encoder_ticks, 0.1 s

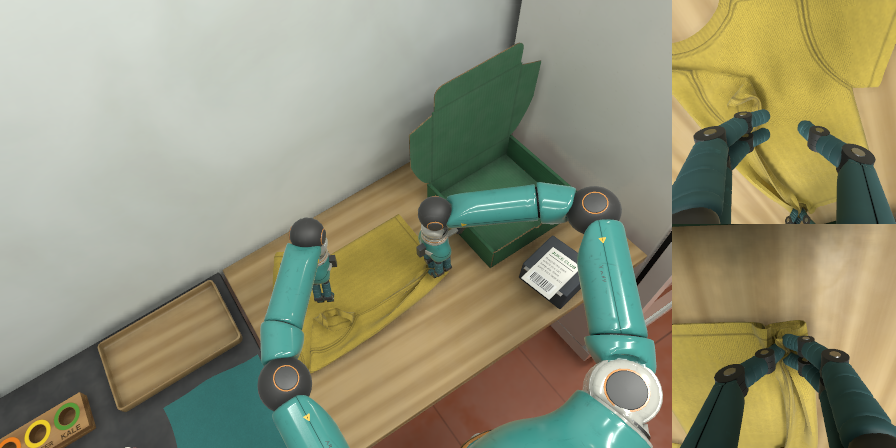R joints 123 68 -94 95 -77 78 52, 551 -209 31, 0 1 -100, -100 1 0, 0, tips 0 -7 146, 12 5 148, -12 5 147. L joints 128 32 -89 50 -74 89 13, 644 42 80, 1 0 -100, 85 -52 1, 30, tips 0 24 146, 12 -23 147, -12 -23 147. Torso joints 366. Base. Camera 76 184 1189, 52 -19 -83, -54 -83 -15
3442,2826,982,3134,1176,2937,2637,0,0,-7,146,12,5,148,-12,5,147,3501,2417,1039,2617,1207,3059,2193,30,0,24,146,12,-23,147,-12,-23,147,366,0,0,2048

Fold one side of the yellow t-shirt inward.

3444,2829,983,3137,1177,2939,2638,0,0,23,127,12,-21,133,-12,-20,133,3501,2417,1039,2617,1207,3059,2194,30,0,24,146,12,-23,147,-12,-23,147,366,0,0,2048
